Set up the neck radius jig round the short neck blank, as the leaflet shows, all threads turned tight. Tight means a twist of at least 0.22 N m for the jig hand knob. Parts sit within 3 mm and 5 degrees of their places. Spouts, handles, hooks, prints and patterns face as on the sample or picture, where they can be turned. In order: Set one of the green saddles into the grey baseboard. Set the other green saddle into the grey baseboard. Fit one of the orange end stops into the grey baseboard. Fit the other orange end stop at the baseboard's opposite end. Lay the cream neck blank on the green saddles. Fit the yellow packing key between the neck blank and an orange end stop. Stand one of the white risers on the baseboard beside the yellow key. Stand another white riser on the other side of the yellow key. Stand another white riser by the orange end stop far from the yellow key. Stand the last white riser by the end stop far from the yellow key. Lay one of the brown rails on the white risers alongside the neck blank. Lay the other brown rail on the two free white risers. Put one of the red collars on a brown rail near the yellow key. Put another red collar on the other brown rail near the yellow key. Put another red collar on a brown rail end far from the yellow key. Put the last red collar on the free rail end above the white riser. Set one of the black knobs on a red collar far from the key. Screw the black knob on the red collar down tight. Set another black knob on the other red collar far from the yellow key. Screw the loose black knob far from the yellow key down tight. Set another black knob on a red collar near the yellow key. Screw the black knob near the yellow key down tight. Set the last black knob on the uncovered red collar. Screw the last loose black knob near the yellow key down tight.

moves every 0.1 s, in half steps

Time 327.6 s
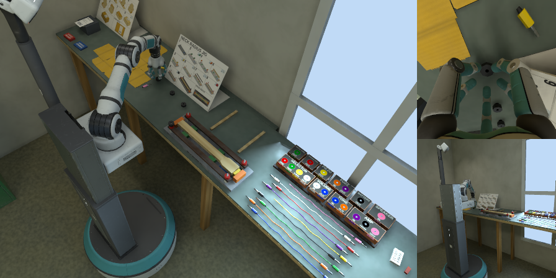C550 R430843661500600500588500452044t500470646i528490646m518524647r483525646l471491647e413738569

R500516500
R500532502
R502538498
R502528498
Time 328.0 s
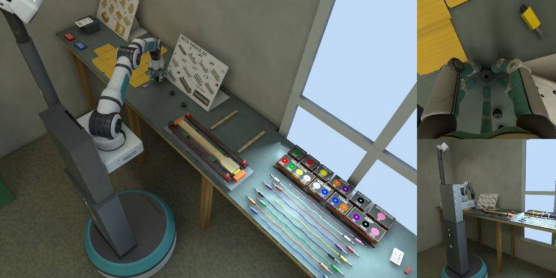C550 R430849662500600500588500452044t500470646i528490646m518524647r483525646l471491647e413742571

R499516496
hold
hold
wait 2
Rt500503500i498502500m498497500r501497500l503500500
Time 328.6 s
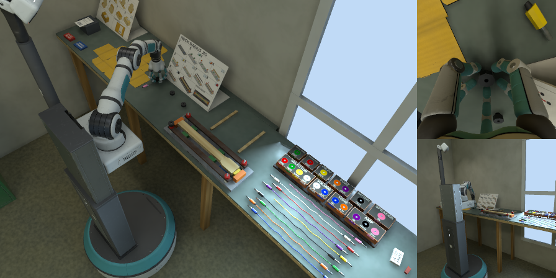C550 R430852661500600500588500452044t500470646i528490646m518524647r483525646l471491647e413744571

Rt500505500i496502500m497496500r502496500l505501500
hold
Rt500505500i496501500m497496500r502496500l505501500
Rt500505500i496501500m497496500r502496500l505501500
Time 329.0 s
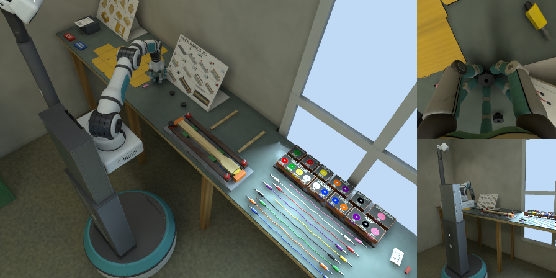C550 R430852661500600500588500452034t500476646i524492646m515520647r485520646l476492647e413744571

Ri496501500r503497500l504501500
Rt500504498i494502497m496495497r504495497l506502497
Rt500509495i486505493m491488492r509488493l514505492
Rt500513492i481506489m488484488r512484489l519506488
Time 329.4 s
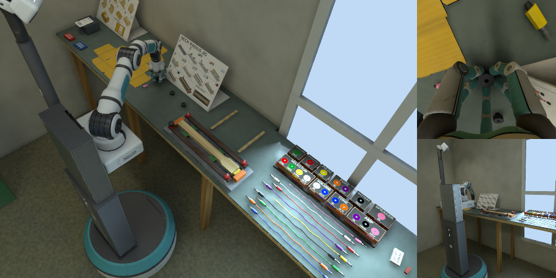C550 R430852661500600500588500452027t500479646i521493646m513517646r487518646l480493646e413744571

Rt500512494i483506491m489485491r511486491l517506491
R499488496t500513493i481507489m488484489r512484489l519506489
R499470496t500514493i480507488m487482488r513483488l520506488
R501444496500498500500i480508488l521506488
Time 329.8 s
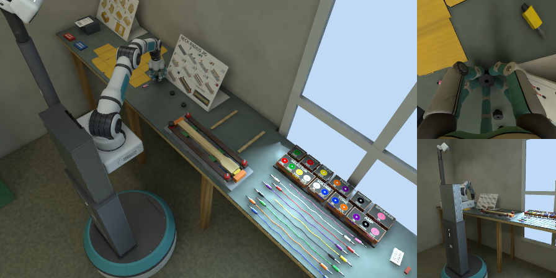C550 R430847661500600500588500452026t500479645i520493645m512517646r487517645l480494645e413742571

R503422495500494500500
R507410484500490500500
R517408469500484500500
R530418450500478500500t500513493i481508489m488483488l520505489
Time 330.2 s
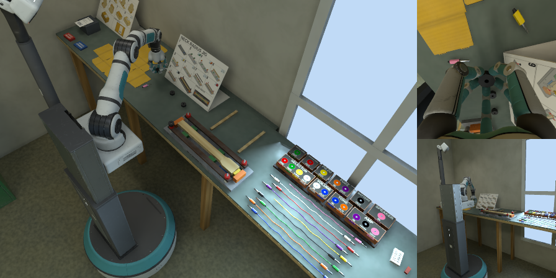C550 R433829657500600500592500461026t500479645i520493645m512517646r487517645l480494645e413728565

R540440432500476500500
R548462418500474500500r512484489l519505489
R551480413500470500500
R551492411498468500500
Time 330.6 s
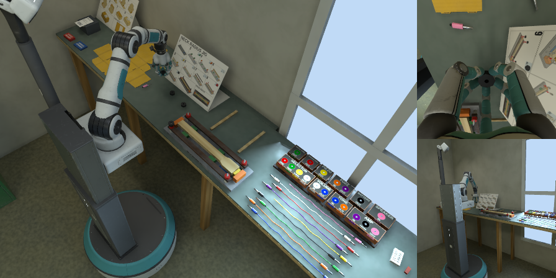C550 R443822639500600501598501482026t500479645i520493645m512517646r486517645l480494645e417712554

R553498411498468498500
R553498409500468498500
R553496409500468500500
R553496409498466500500
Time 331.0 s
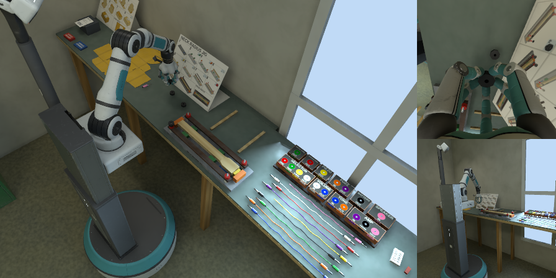C550 R455822619500600501600500507026t500479645i520493645m512517646r486517645l480494645e421702543

R553498411498466500500
R553498411500468500500
R553498409500470500500
R553498409500472498500
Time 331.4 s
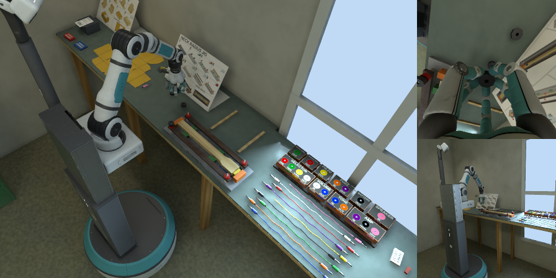C550 R467822600500600501595500531026t500479645i520493645m512517646r486517645l480494645e425696533

R551498411498474498500
R551498411498476500500
R553500411500478500500
R548504418500484500500
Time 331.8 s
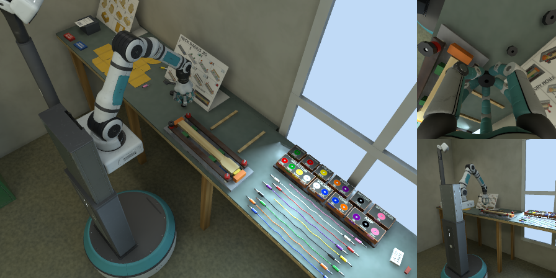C550 R478822580500600501588500547026t500479645i520493645m512517645r486517645l480494645e428692523

R538506432498492498500
R526512453498496498500i482508490m489484489r513485489l519504490
R512516477
R504518491
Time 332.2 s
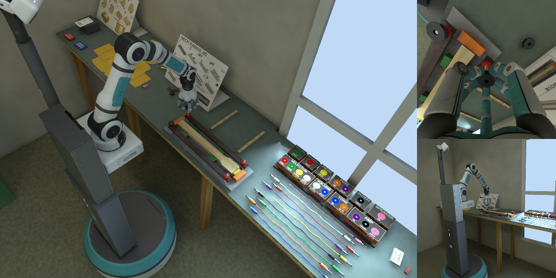C550 R483825572500600500587500550026t500479645i521493645m512517646r487517645l480493645e431691520

R501518496
R500512498
hold
hold
hold
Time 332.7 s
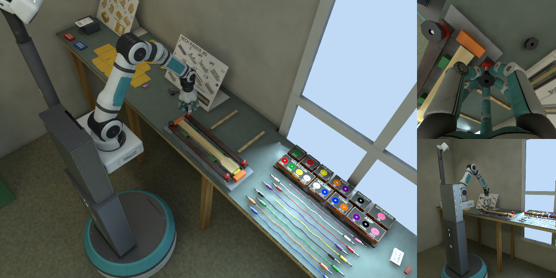C550 R483828572500600500587500550026t500479645i521493645m512517646r487517645l480493645e432693522

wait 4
R500504498
R498508498
R498510498
R499510496t500512494i482508489
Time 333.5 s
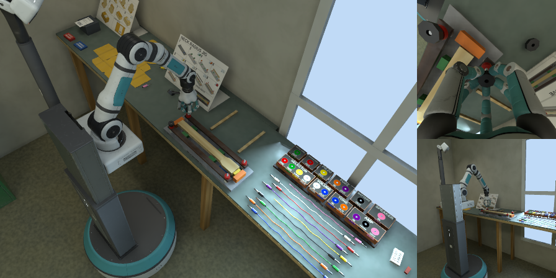C550 R483829572500600500587500550026t500479645i521493645m512517646r487517645l480493645e433693522

R499512496
R500512498
R500514498
R500514498
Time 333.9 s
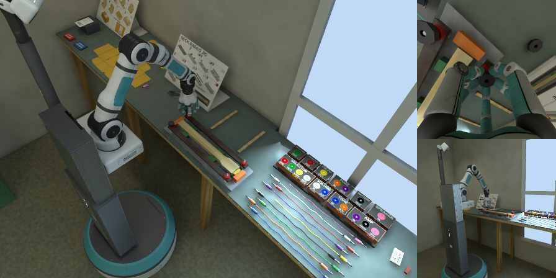C550 R483833572500600500587500550026t500479645i521493645m512517646r487517645l480493646e434695524

R500510498
hold
hold
R500500498502542500500
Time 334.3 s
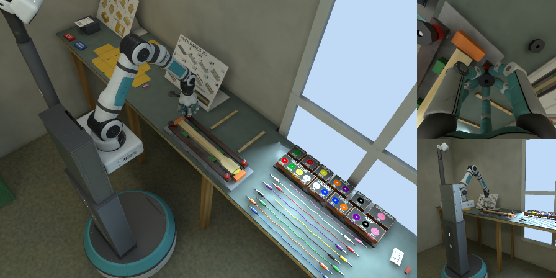C550 R483834572500600500587500550026t500479645i520493645m512517645r486517645l480493646e435695524

R500500498502584500500
R500500498500598500500
R500500498500600500500
R500500498500600500500
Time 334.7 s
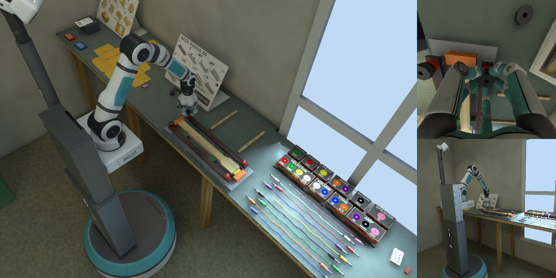C550 R483834572500600500600500493026t500479645i520493645m512517645r487517645l480493646e435695524

R499500496502600500500
R499500496502600500500
R500500498500600500500
R500500498500600500500
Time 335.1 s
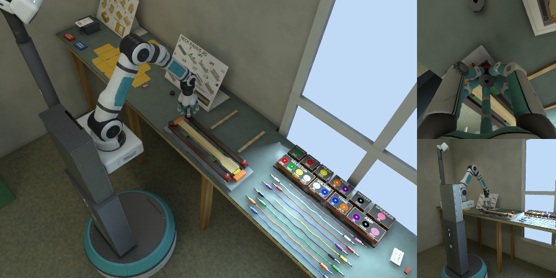C550 R483834572500600500560500420026t500479645i520493645m512517645r487517645l480493646e435695524

R499500496500600500500
R499500496500598500500
R499500496500598500500m490484490r514486489l518504490
R499500496500598500500
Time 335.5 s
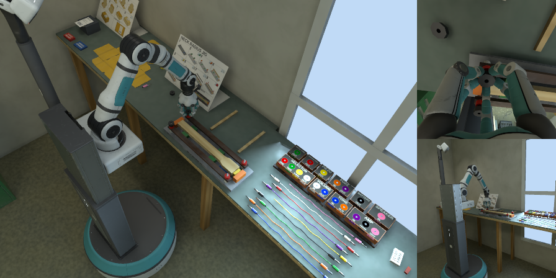C550 R483834572500600500498500400026t500479645i520493645m512517645r487517645l480493646e435695524

R499500496500592500500
R499500496500558500500
hold
hold
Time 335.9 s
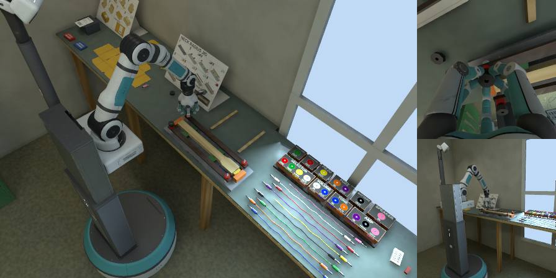C550 R483834572500600500447500415026t500479645i520493645m513517645r487517645l480493645e435695524

Ri483510489m489485490r513485489
Rt500509495i487508492m491488493r510489492l514503493
Rt500503499i495503498m497496498r503496498l505501498
Rt500499500i500499500m501500500r500501500l499500500
R499500496500498500500
R499500496500490500500t500499500i501500500m501500500r500501500
